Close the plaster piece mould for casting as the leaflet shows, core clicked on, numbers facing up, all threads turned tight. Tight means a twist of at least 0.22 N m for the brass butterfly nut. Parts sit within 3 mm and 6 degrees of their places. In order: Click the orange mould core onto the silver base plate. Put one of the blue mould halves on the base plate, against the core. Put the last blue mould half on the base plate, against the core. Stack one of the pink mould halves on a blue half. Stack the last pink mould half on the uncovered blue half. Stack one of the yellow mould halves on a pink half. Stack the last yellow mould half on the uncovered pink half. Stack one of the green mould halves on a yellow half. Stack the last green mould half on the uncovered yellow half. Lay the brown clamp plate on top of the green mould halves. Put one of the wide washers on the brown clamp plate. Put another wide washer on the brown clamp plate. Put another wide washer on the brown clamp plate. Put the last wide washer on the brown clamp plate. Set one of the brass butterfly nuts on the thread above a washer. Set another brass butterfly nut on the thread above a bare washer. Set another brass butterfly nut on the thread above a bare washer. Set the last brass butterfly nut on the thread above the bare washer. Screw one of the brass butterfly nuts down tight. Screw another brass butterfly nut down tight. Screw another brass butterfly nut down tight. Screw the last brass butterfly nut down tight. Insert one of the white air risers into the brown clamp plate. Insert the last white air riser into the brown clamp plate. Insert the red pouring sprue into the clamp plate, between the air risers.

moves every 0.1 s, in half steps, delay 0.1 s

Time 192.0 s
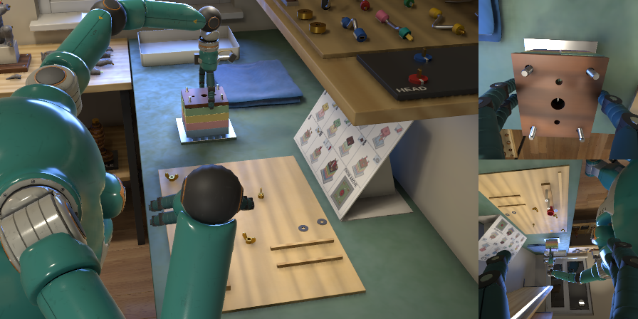C531 R486637439487564576401500484126t500425646i512574647m488574647e474664363 L478688658497600501518502402105t500561646i512439647m488440647e417616618

hold
Lt500487501i500511501m500511501
Lt500496501i500504501m500504501
Lt500501500i500499500m500499500
Lt500502500i500497500m500497500
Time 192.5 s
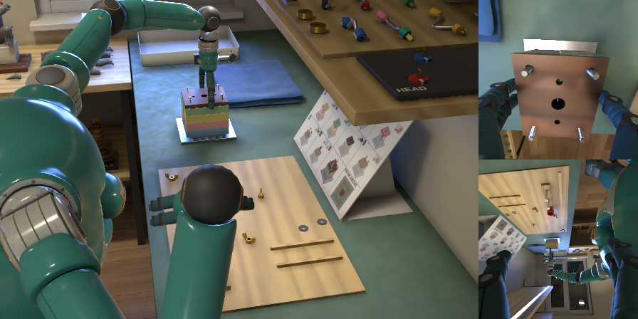C531 R486637439487564576401500483126t500425646i512574647m488574647e474664363 L478688658498600501518501402107t500563646i512439647m488439647e417616618

Lt500502500i500496500m500496500
Lt500503500i500496500m500496500
Lt500506500i500495500m500494500
Li500496500
Li500497500
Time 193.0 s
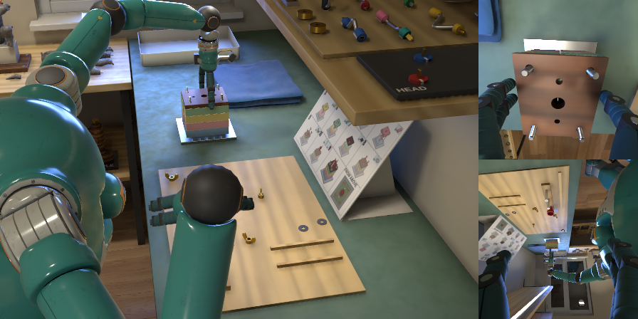C531 R486637439487564576401500483126t500425646i512574647m488574647e474664363 L478688658498600501518501402119t500569646i512433647m488432647e417616618

Lm500499500
L500498500
L500486500
L500470500
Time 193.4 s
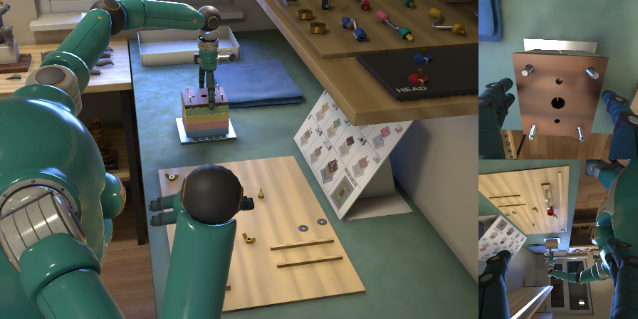C531 R486637439487564576401500483126t500425646i512574647m488574647e474664363 L478687658498600501518501402123t500571646i512431647m488431647e417616618

L500466500
L502470499
L500482500
L500494500
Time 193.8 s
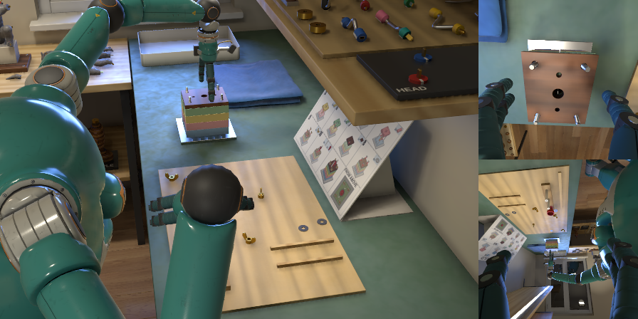C531 R486637439487564576401500483126t500425646i512574647m488574647e474664363 L478681657498600501518501402123t500571646i512431647m488431647e416614617

hold
hold
hold
Lt500502500i500499500m500499500
Lt500503500i500497500m500497500
Lt500504500i500496500m500496500
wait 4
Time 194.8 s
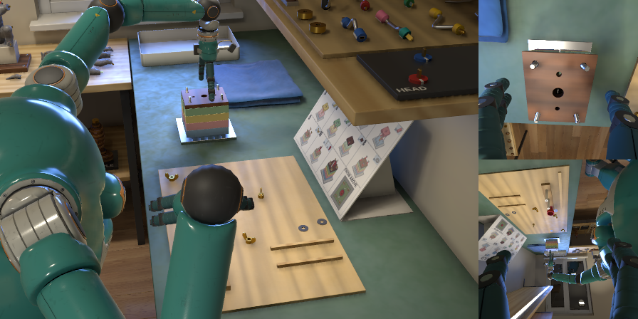C531 R486637439487564576401500483126t500425646i512574647m488574647e474664363 L478681657498600501518501402126t500575646i512426647m488426647e416614617

hold
L500494500t500492500i500508500m500508500
L500484500t500488500i500512500m500512500
L503474496i500511499m500511499
L504470491t500492499i500510499m500510499
L510472479t500493500i500511500m500511500
